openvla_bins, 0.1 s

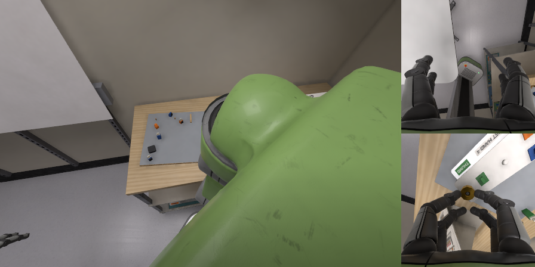R 315 -5 807, 0 57 82, -58 -67 46, 22, tips 18 -19 147, 18 19 147, -18 11 144, -18 -11 144. L -581 386 431, 0 57 82, 5 -82 57, 126, tips 18 74 147, 18 -74 147, -18 -74 147, -18 74 147. Base. Head -56 55. Camera 777, 0 -57 -82

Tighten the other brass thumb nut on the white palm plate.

128 128 128 128 128 128 10 128 135 124 128 121 123 128 122 124 128 134 125 128 128 128 128 128 128 255 128 128 128 128 128 128 128 128 128 128 128 128 128 128 128 128 128
